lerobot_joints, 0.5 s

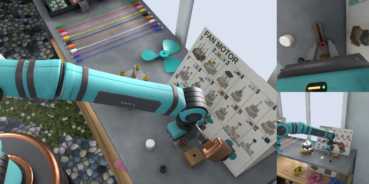R joints 9 17 96 0 67 65, 791 -116 19, 0 0 -100, 96 27 0, 34. Camera 542 -517 926, 13 57 -81, 97 -23 0
{"j1.pos": 9.1, "j2.pos": 16.5, "j3.pos": 96.2, "j4.pos": 0.0, "j5.pos": 66.9, "j6.pos": 65.0, "grip.pos": 31}

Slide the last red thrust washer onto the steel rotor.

{"j1.pos": 9.0, "j2.pos": 16.5, "j3.pos": 96.1, "j4.pos": 0.0, "j5.pos": 67.2, "j6.pos": 65.1, "grip.pos": 0}
